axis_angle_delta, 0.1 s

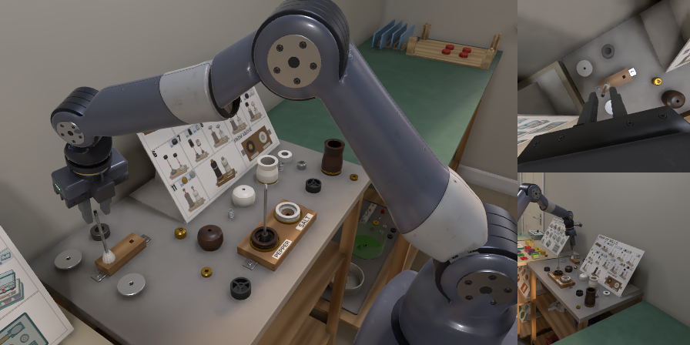R 659 171 150, 27 -5 -96, -17 -99 0, 24. Base. Camera 95 489 648, 45 -68 -58, -83 -55 1

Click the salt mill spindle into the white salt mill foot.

position: 0.0 0.0 -1.4
base: 0.0 0.0 0.0
